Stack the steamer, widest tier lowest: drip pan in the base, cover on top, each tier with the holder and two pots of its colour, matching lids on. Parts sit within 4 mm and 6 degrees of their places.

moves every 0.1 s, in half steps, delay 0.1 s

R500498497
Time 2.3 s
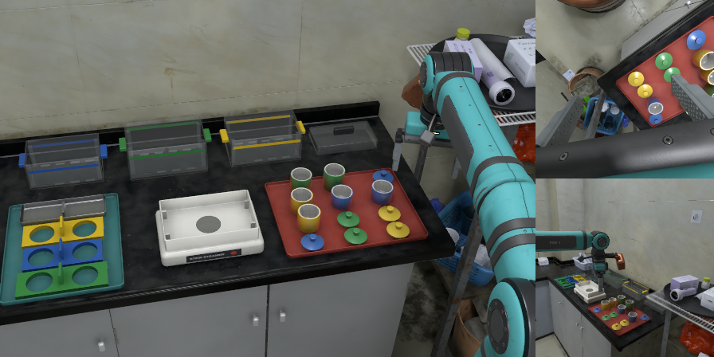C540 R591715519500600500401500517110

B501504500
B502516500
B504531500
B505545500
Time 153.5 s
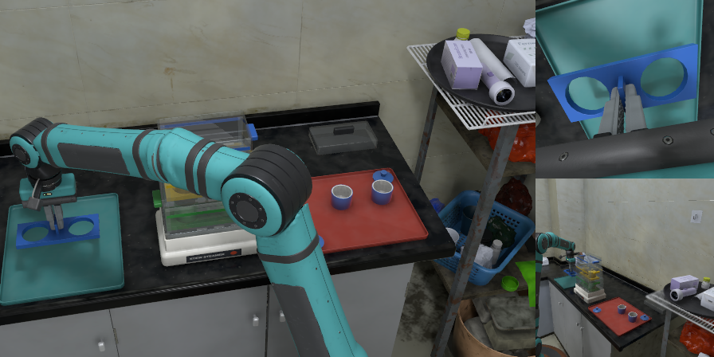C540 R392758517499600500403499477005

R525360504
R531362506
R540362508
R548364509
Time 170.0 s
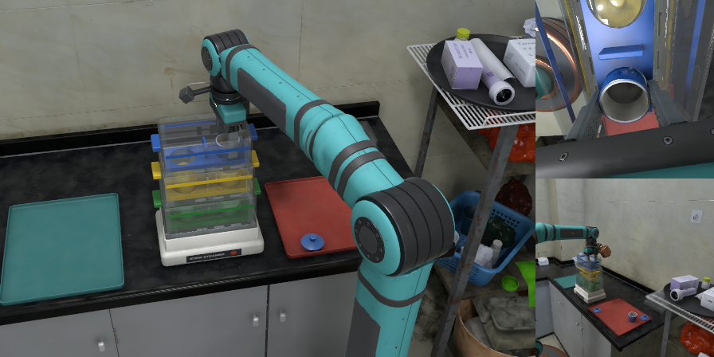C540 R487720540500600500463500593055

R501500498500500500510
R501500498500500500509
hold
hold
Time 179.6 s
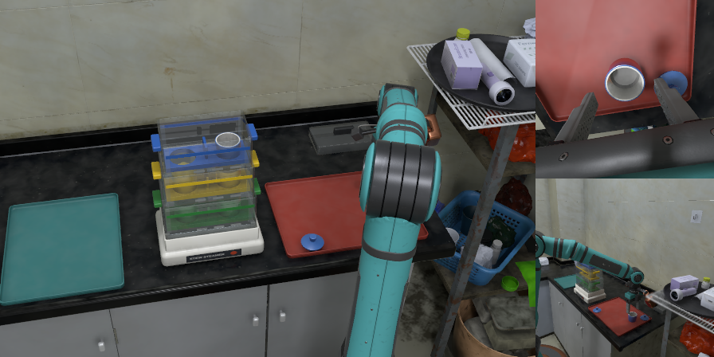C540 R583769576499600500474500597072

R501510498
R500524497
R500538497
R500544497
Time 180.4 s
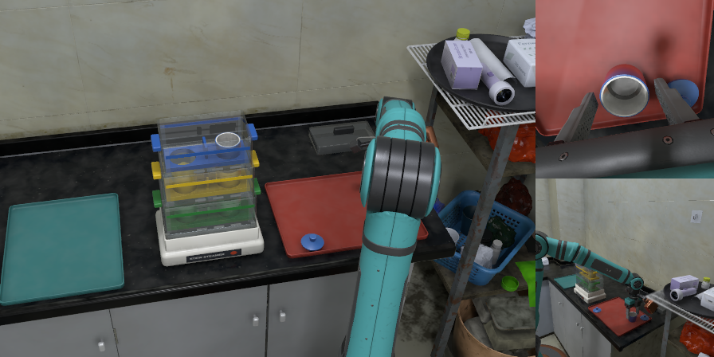C540 R583779576500600500474500597072

hold
hold
hold
R498498499500500500460
R498498499500500500460
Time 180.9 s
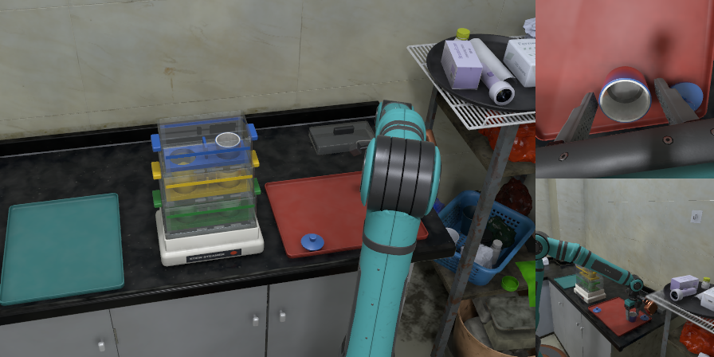C540 R583781576500600500474500597072

R498498499500500500460
R501498498501500498490
R501498498501500498490
R501498498500500500490
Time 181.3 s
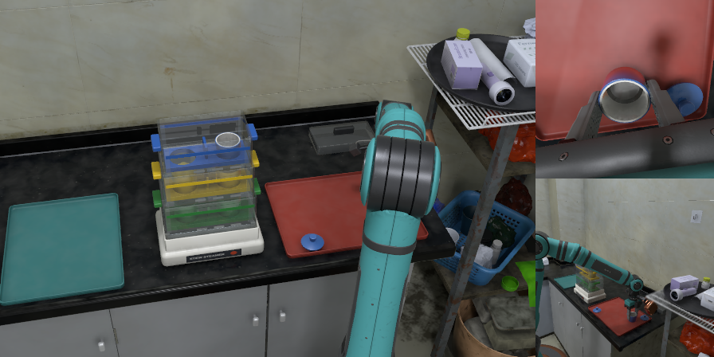C540 R583781576500600500474500597055

hold
hold
hold
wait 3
R498480499
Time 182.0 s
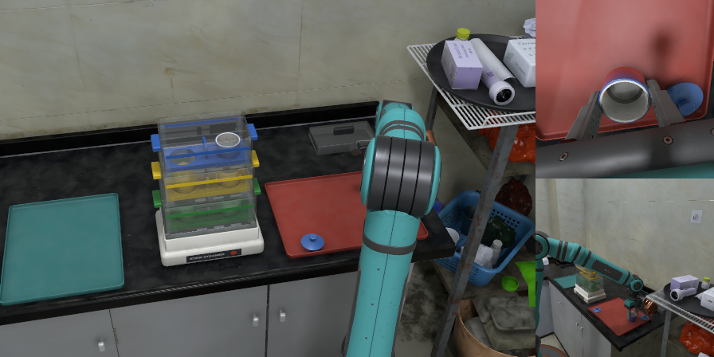C540 R583781576500600500474500597055

R498458499
R495424496
R489398494
R480380493
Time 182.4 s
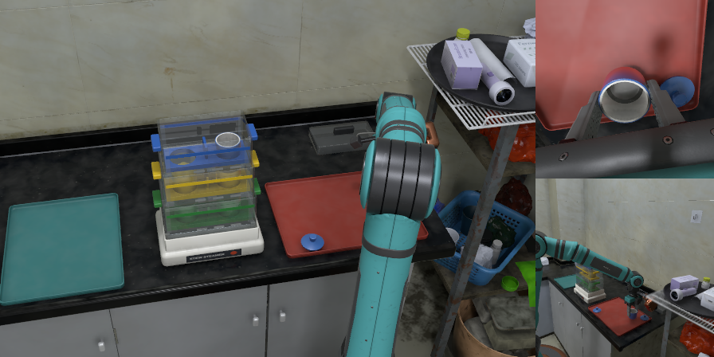C540 R583773576500600500474500597055

R473372489
R463372486
R452374483
R441380478
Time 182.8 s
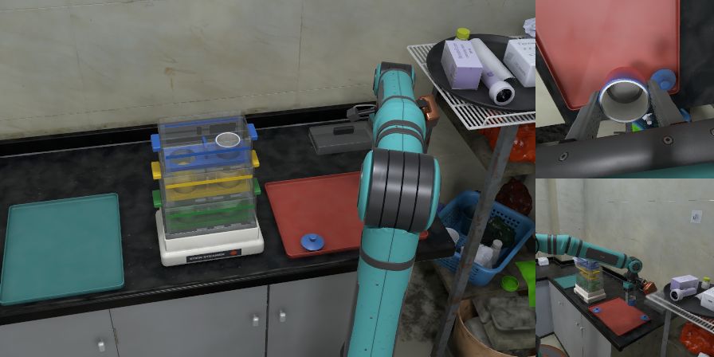C540 R578751574500600500474500597055

R433384476
R424390471
R418396469500502500500
R410404466
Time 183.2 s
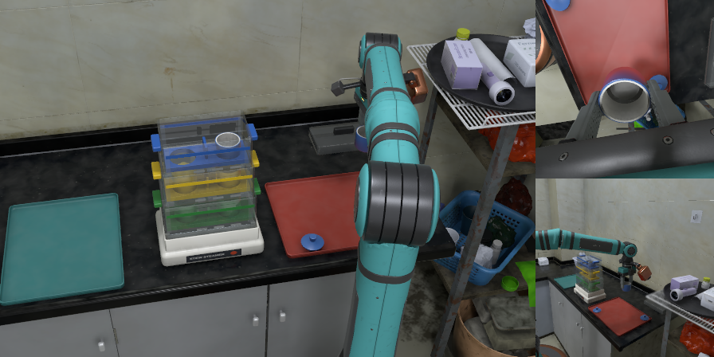C540 R566732570500600500474500597055

R404410467
R398418465
R395424462
R391430461
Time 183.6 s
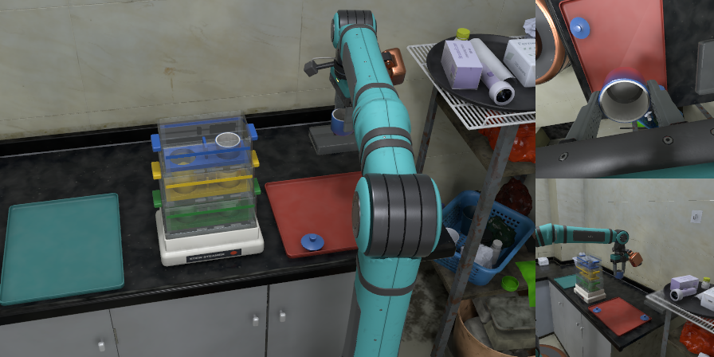C540 R550717565501600500475500597055

R389432460
R386440461
R385444459
R382448460
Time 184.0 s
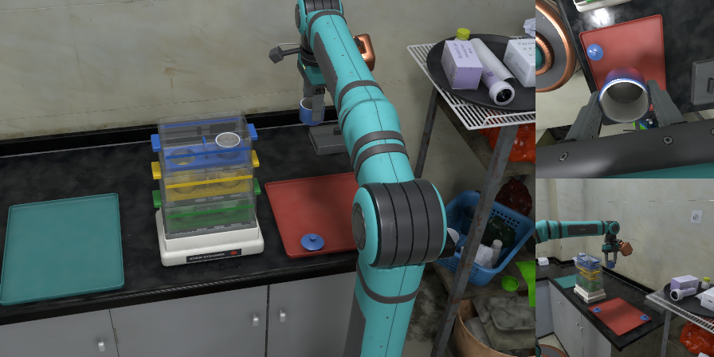C540 R530706558501600500475500597055

R382448457500502503500
R380450459
R382450457
R380452459
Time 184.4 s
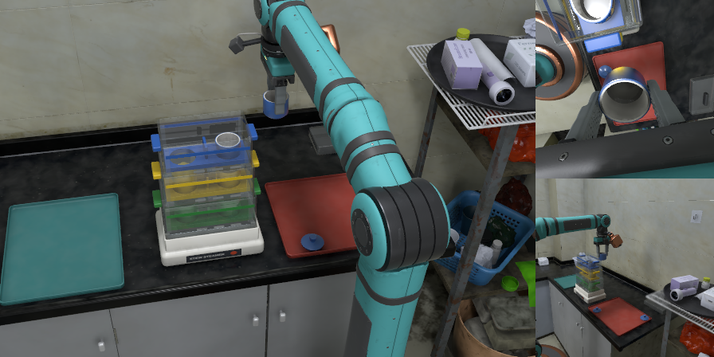C540 R510697551500600501476500597055

R380452459
R380454459499500502500
R379458457
R376468458
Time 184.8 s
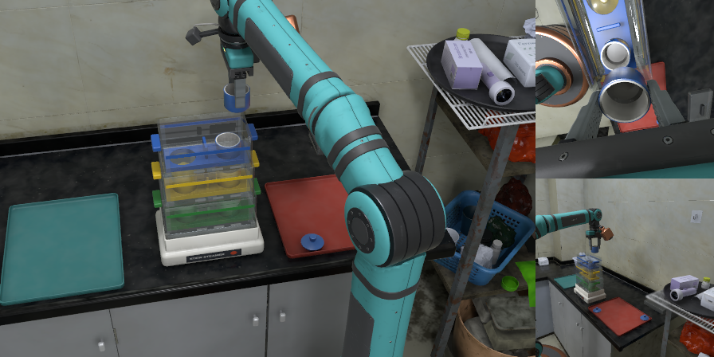C540 R489689544500600500476500597055

R377484456499502502500
R388512462
R404538467
R437552477
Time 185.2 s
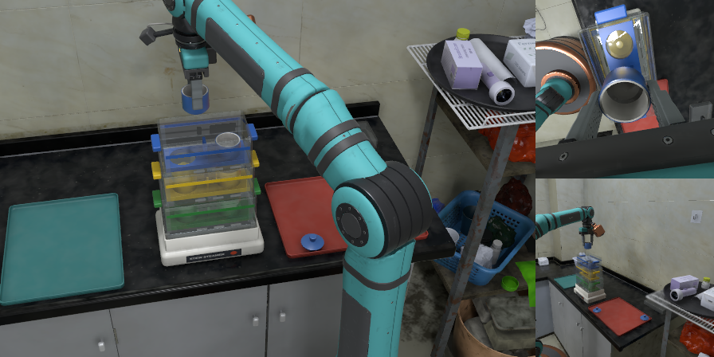C540 R468687537500600500477500597055

R467552487
R489536494
hold
hold
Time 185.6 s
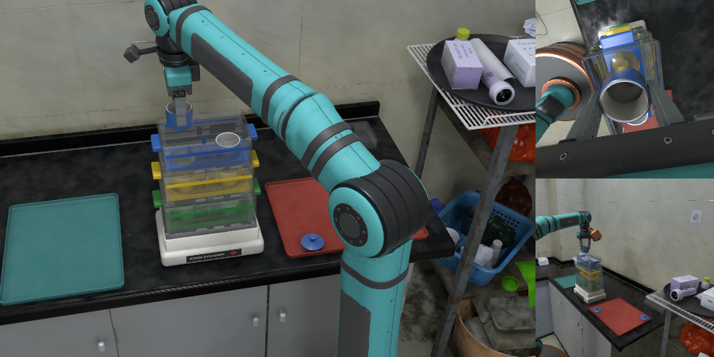C540 R462696535500600500477500597055

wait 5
R502496497
hold
hold
R502510497
R504526498
R504548498
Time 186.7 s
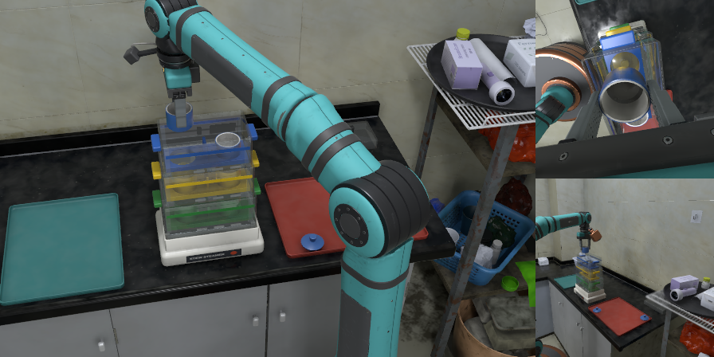C540 R462696535500600500477500597055

R502564497
R501570498
R501568498
R502558497
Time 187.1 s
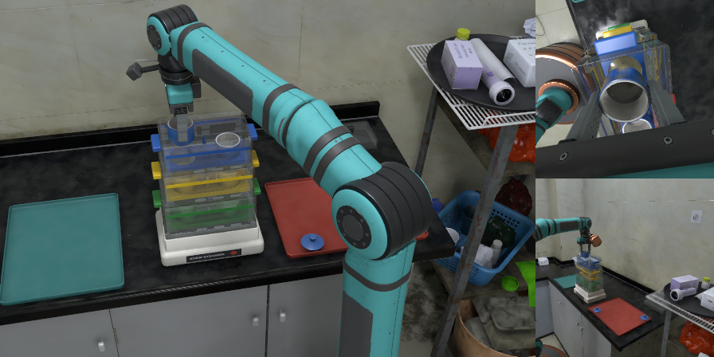C540 R462707535500600500477500597055

R502548497
R502536497
R502528497
R501518498
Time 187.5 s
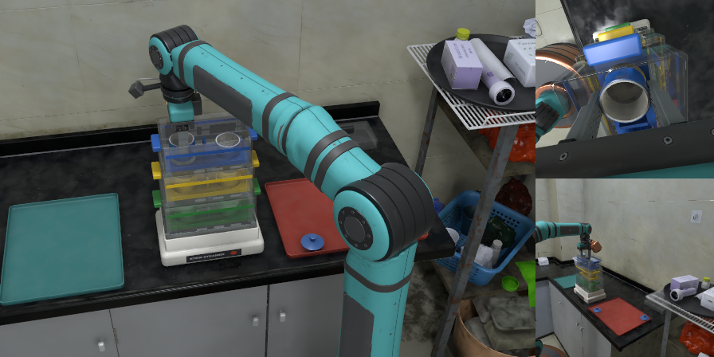C540 R462716535500600500477500597055

R501512498
R501506498
hold
hold
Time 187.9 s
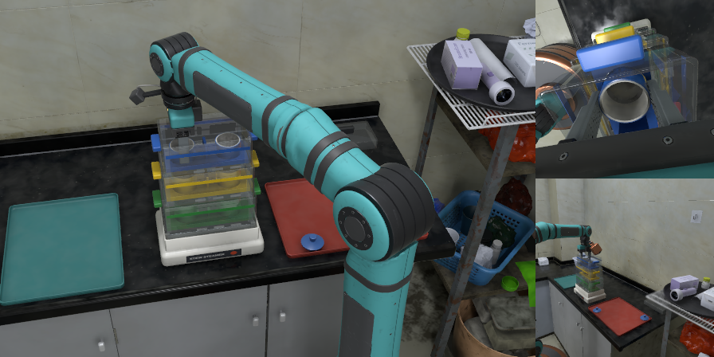C540 R462720535500600500477500597055

R502498497500500500510
R502498497500500500509
hold
hold
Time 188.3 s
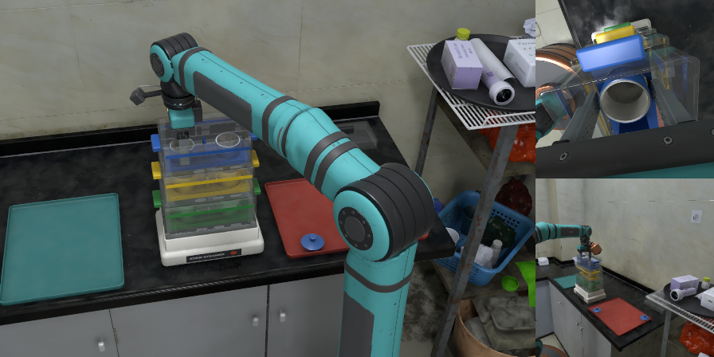C540 R462720535500600500477500597064

R501498498
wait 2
R501478498
R502454497
R502420497
R508396496
R530388498
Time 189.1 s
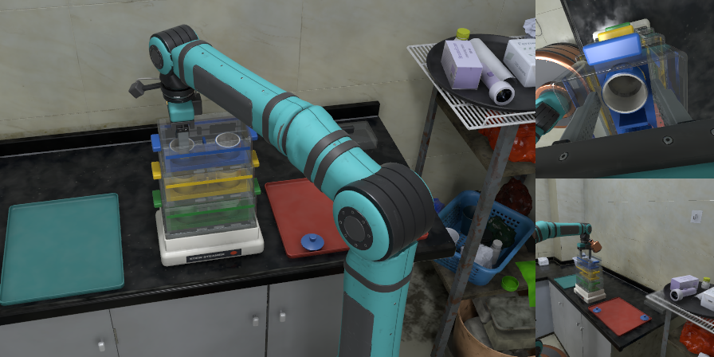C540 R462714535500600500477500597064

R558396497500498500472
R592424495
R615456492
R629486493
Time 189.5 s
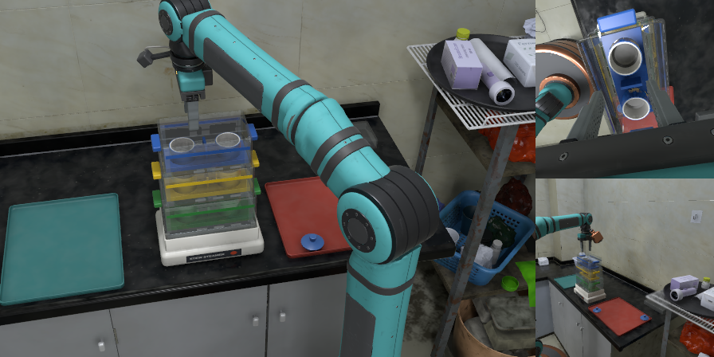C540 R471696535500600500476500597043

R633506494
R632520496501498498500
R630532494
R626542494
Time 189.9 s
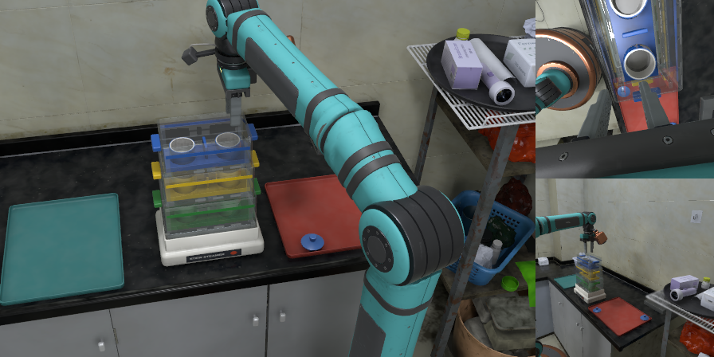C540 R493696534499600500476500597036

R623554494
R614570497
R604584496501498498500
R589598495
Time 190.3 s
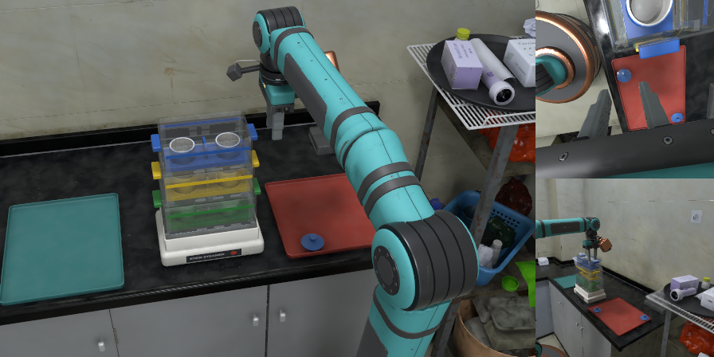C540 R514705534499600500475500597036

R579608495
R566616496
R555622497
R545624497
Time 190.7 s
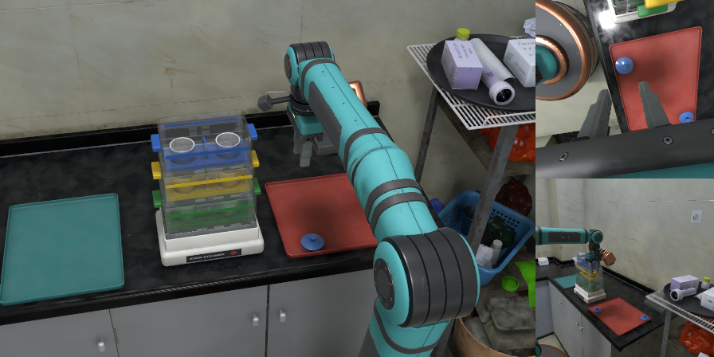C540 R528723533499600500474500597036

R537626498
R528628496
R522628497
R515626497
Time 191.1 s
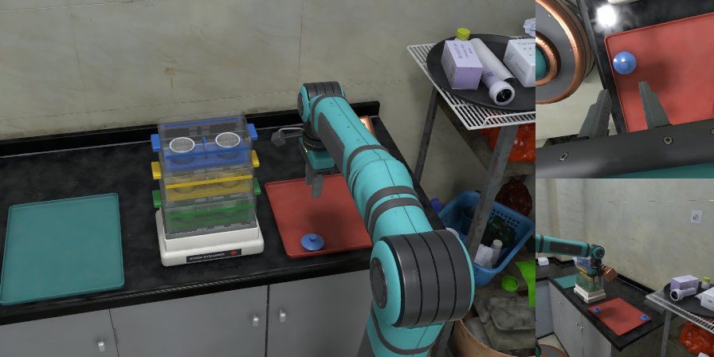C540 R535745533499600500474500597036

R511622499
R506606499
R504582498
R501548498
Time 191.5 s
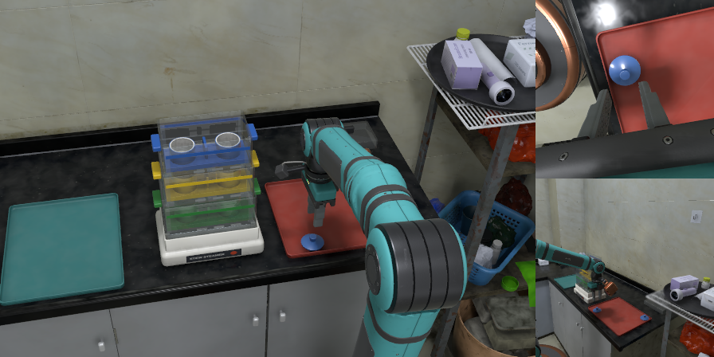C540 R537767533500600500474500597036

hold
R500504497
hold
hold
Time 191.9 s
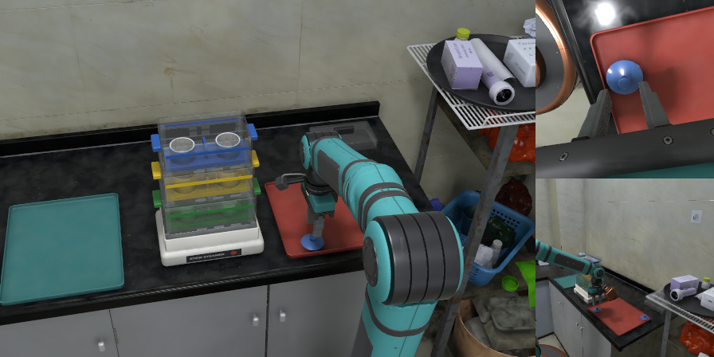C540 R538773533500600500474500597036

hold
hold
hold
R500498500
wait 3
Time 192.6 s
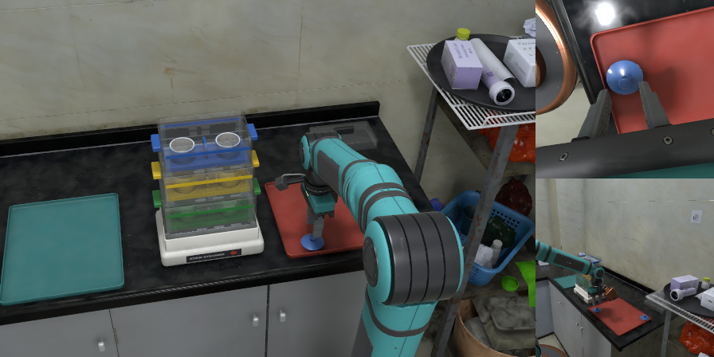C540 R538773533500600500474500597036

R498508499
R498520499
R498530499
R500534497
R500532497
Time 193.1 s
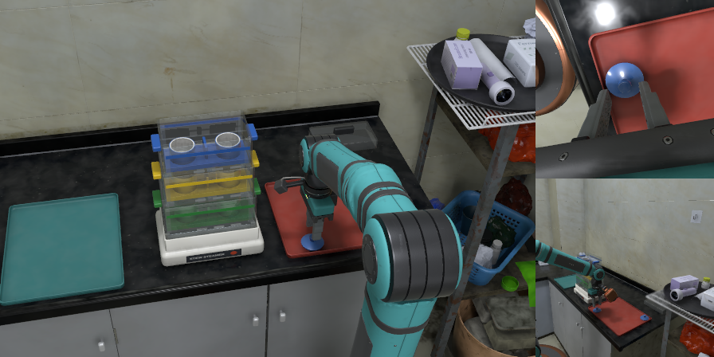C540 R537776533500600500474500597036

R500526497
R501520498
R501512498
hold
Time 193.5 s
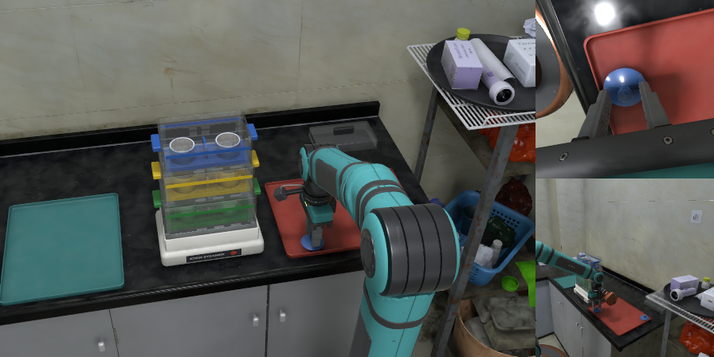C540 R537782533500600500474500597036

hold
R500498500500500500464
hold
hold
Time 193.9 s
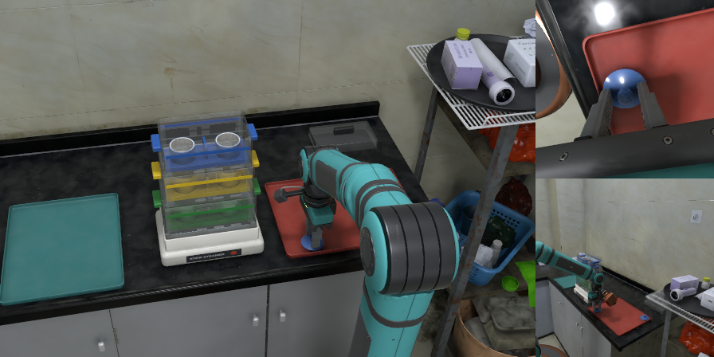C540 R537783533500600500474500597021

hold
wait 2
R500480497
R500456497
R498424499
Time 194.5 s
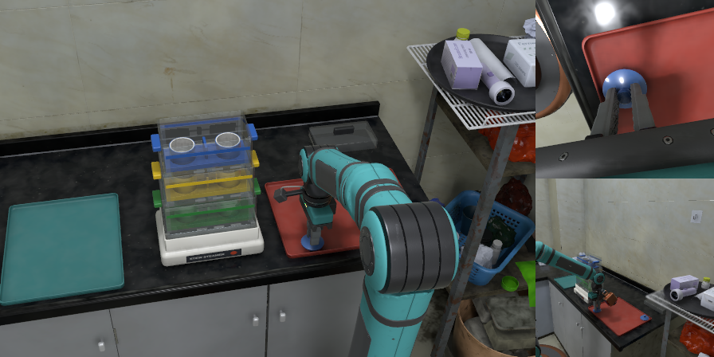C540 R537782533500600500474500597016

R498400499
R496382499
R494370498
R493368500
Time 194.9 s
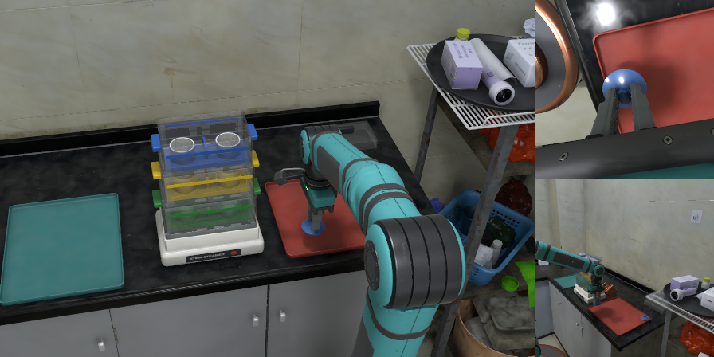C540 R537767533500600500474500597016

R490366500
R484368501
R482368501
R476368502
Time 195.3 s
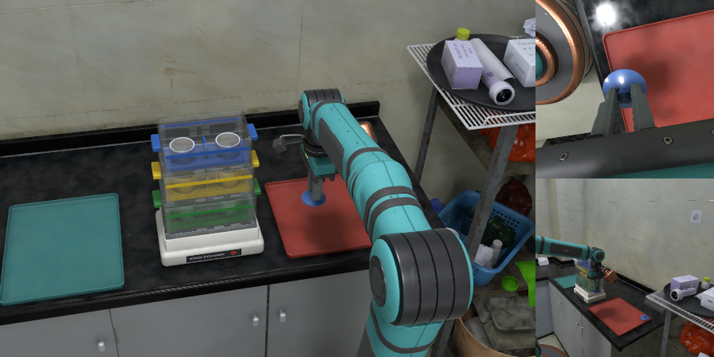C540 R535744534500600500474500597016

R470368502
R462372504
R452376503
R440384506
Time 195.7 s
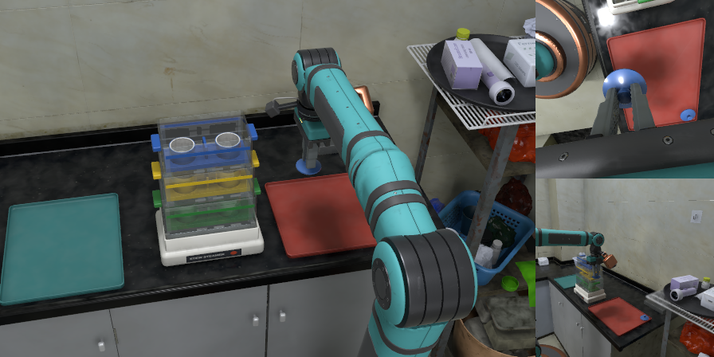C540 R530721534500600500474500597016

R425392508
R409410513
R393428514
R382446515
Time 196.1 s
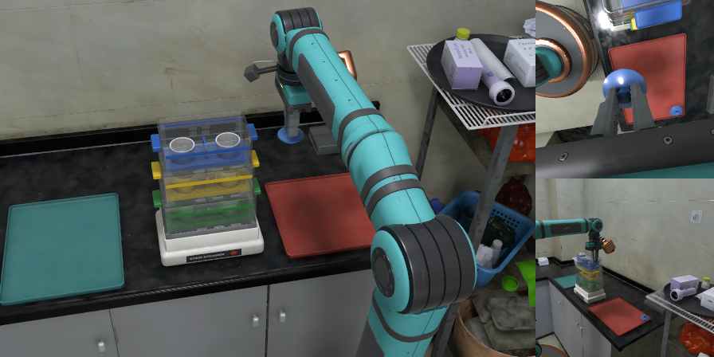C540 R518702536500600500474500597016

R377458516
R379474516
R388488515
R419510511
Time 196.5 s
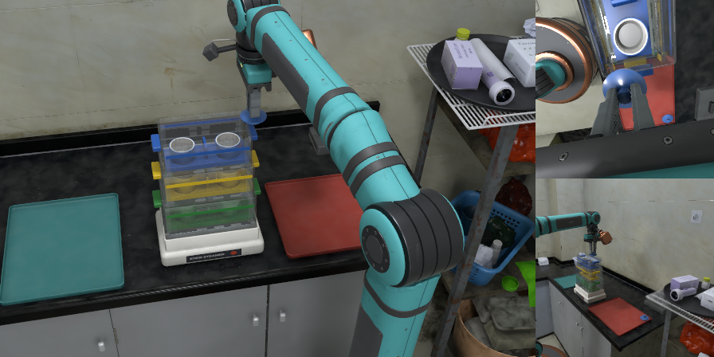C540 R498694539501600500474500597016

R451522505
R480520500
hold
hold
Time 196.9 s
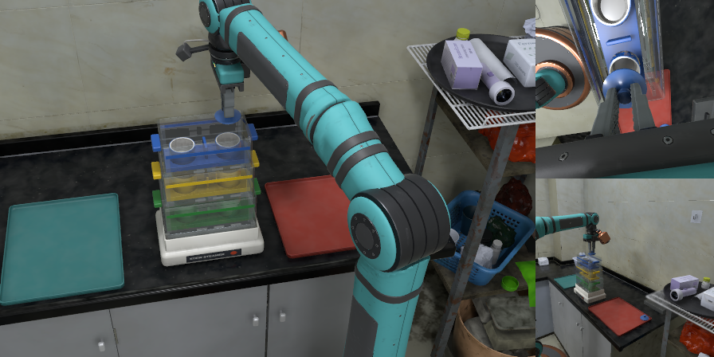C540 R487697540500600500474500597016

hold
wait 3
R504498498
hold
hold
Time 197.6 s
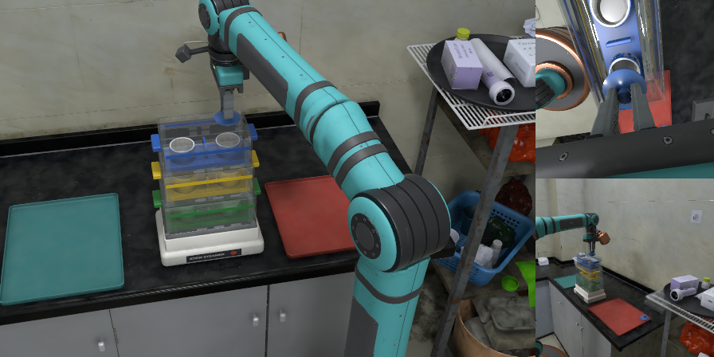C540 R487697541500600500474500597016

R502498497
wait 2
R501514496
R501532496
R501550496
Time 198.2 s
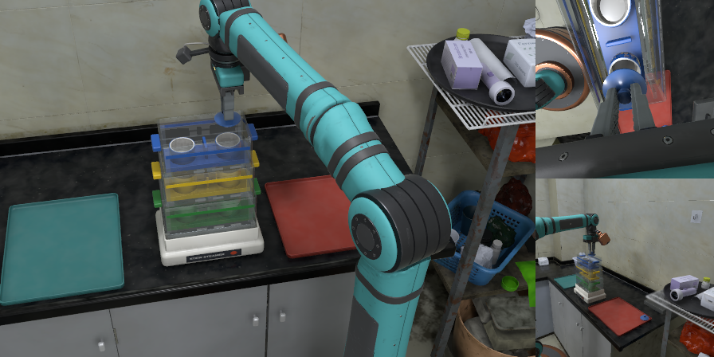C540 R487699540500600500474500597016

R502556497
R502550497
R502540497
R501528498
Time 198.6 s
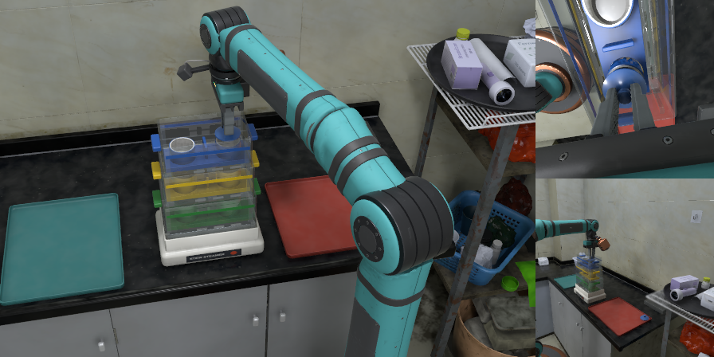C540 R487708540500600500474500597016

R501518498
R501510498
hold
hold
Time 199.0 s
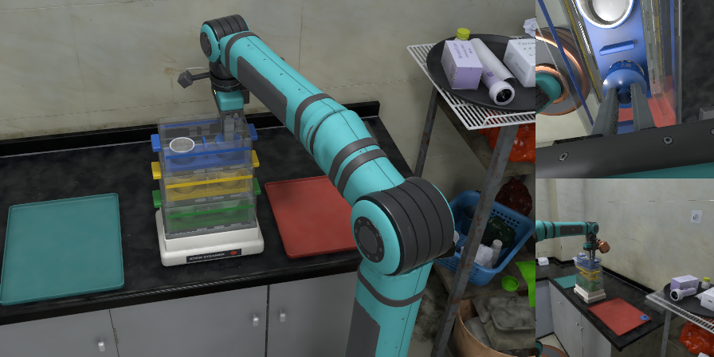C540 R487712540500600500474500597016

R501500498500500500511
hold
hold
R502496497
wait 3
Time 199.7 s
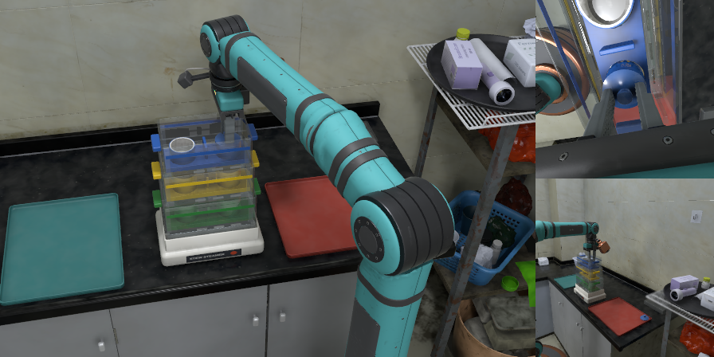C540 R487712540500600500474500597027

R501480498
R506458499500498500500
R521432509500494500500
R545420520500486500509
R575442537500478500500
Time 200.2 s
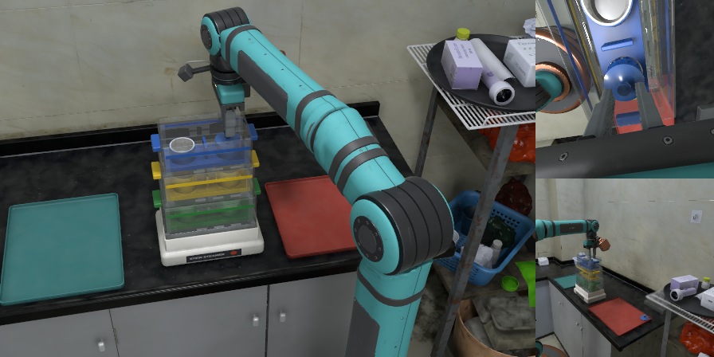C540 R488706541500600500473500596027

R599478551500470500500
R612518558500468500500
R613542559500468500500
R612558558501468498500
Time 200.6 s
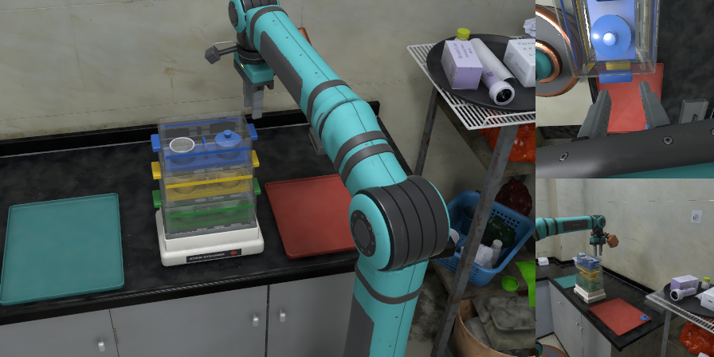C540 R502701549500600499458500591036

R609568556501468498500
R607572554503468500500
R607574554503470500500
R607576554501470498500
